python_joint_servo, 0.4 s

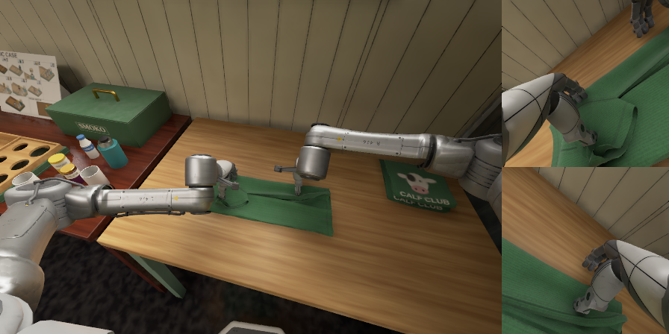R joints 71 44 -79 100 -139 74 -93, 629 -101 17, 0 0 -100, 99 -13 0, 70, tips 11 6 134, 25 92 135, 7 92 135, -12 93 131. L joints 43 50 -68 125 19 -77 77, 576 143 20, 3 0 -100, -99 13 -3, 72, tips 12 -8 134, 24 -97 135, 6 -96 135, -11 -96 131. Torso joints 692. Base. Head 7 46. Camera 135 10 592, 69 8 -72, 12 -99 0
right.servo_j([1.243, 0.769, -1.382, 1.745, -2.421, 1.286, -1.617])
right.gripper.move(0.070)
right.move_thumb(0.011, 0.006, 0.134)
right.move_index(0.025, 0.092, 0.135)
right.move_middle(0.007, 0.092, 0.135)
right.move_ring(-0.012, 0.093, 0.131)
left.servo_j([0.753, 0.880, -1.195, 2.176, 0.331, -1.343, 1.352])
left.gripper.move(0.072)
left.move_thumb(0.012, -0.008, 0.134)
left.move_index(0.024, -0.097, 0.135)
left.move_middle(0.006, -0.096, 0.135)
left.move_ring(-0.011, -0.096, 0.131)
torso.move(0.692)
base.move(0.000, 0.000, 0.000)
head.move(0.120, 0.799)

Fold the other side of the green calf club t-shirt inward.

right.servo_j([1.241, 0.768, -1.383, 1.745, -2.426, 1.285, -1.615])
right.gripper.move(0.068)
right.move_thumb(0.011, 0.008, 0.133)
right.move_index(0.025, 0.091, 0.135)
left.servo_j([0.751, 0.879, -1.196, 2.173, 0.328, -1.340, 1.352])
left.gripper.move(0.065)
left.move_thumb(0.011, -0.016, 0.134)
left.move_index(0.025, -0.091, 0.135)
left.move_middle(0.006, -0.093, 0.135)
left.move_ring(-0.011, -0.091, 0.131)
